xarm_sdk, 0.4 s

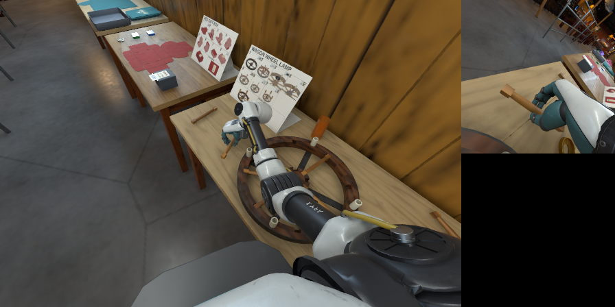R 600 -224 865, 0 0 -100, 70 72 0, 13, tips 15 32 124, 23 61 125, 6 60 125, -10 40 61, -21 40 55. Base. Camera 68 -29 1503, 58 -21 -78, -34 -94 0
arm.set_servo_cartesian([600.3, -224.1, 865.4, 180.0, 0.0, 135.9])
arm.set_gripper_position(117)
arm.move_thumb(15.0, 32.1, 124.5)
arm.move_index(23.3, 60.5, 125.1)
arm.move_middle(6.4, 60.2, 125.4)
arm.move_ring(-9.7, 40.0, 60.7)
arm.move_little(-20.8, 40.0, 54.9)
base.move(0.0, 0.0, 0.0)

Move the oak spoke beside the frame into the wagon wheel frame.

arm.set_servo_cartesian([569.0, -280.3, 925.0, 180.3, -0.3, 139.9])
arm.set_gripper_position(0)
arm.move_thumb(15.8, 42.3, 121.7)
arm.move_index(22.6, 55.9, 123.6)
arm.move_middle(6.1, 54.8, 123.4)
arm.move_ring(-9.7, 40.0, 57.7)
arm.move_little(-20.8, 40.0, 52.9)
